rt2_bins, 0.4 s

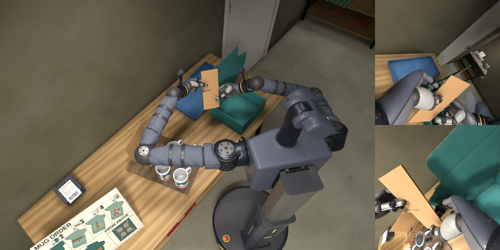R 482 163 325, -28 89 -36, 89 10 -44, 24, tips 15 27 124, 24 66 125, 6 66 125, -10 40 66, -22 40 59. L 515 219 404, 5 -94 -33, -91 -18 38, 0, tips 15 -40 124, 24 -53 125, 7 -53 125, -10 -43 56, -22 -42 51. Base. Camera -395 408 1451, 54 -5 -84, -17 -98 -6

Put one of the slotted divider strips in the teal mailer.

0 128 128 128 128 128 128 215 128 132 128 128 125 128 128 124 128 128 128 128 128 128 128 128 128 128 128 128 128 255 128 128 128 128 128 128 128 128 128 128 128 128 128 128 128 128 128 128
